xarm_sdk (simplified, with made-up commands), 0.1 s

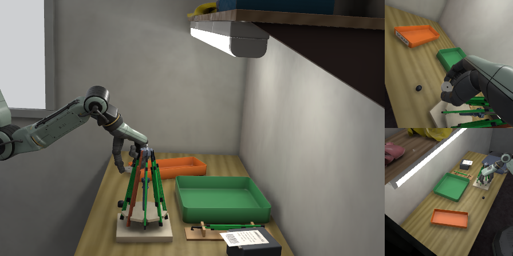R 383 447 165, 0 0 -100, -3 100 0, 28, tips 21 32 148, 31 79 150, 8 79 150, -14 52 68. Base. Camera 1639 -184 634, -80 56 -23, 56 83 6
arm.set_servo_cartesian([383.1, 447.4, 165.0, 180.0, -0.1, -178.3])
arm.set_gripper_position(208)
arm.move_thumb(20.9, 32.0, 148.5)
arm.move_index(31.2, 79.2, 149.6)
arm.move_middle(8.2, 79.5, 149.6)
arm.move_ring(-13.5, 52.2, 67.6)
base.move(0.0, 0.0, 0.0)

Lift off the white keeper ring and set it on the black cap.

arm.set_servo_cartesian([383.1, 447.5, 146.0, 180.0, -0.1, -178.3])
arm.set_gripper_position(100)
arm.move_thumb(19.9, 40.0, 147.5)
arm.move_index(30.4, 76.5, 149.3)
arm.move_middle(8.0, 75.4, 148.7)
arm.move_ring(-13.5, 52.3, 67.6)
base.move(0.1, 0.0, 0.0)
